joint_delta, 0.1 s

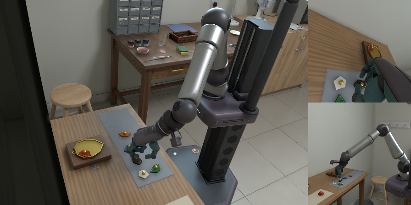R joints -41 35 10 91 -54 50 99, 496 348 45, 1 0 -100, 96 -27 0, 9, tips 18 30 106, 18 64 107, 6 43 74, -10 41 66, -22 39 59. Torso joints 573. Camera 699 938 721, -29 -77 -57, -96 27 11

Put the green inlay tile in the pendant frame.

R439513494506517561598501t500500500i500500500m500500499r500500500l501500500
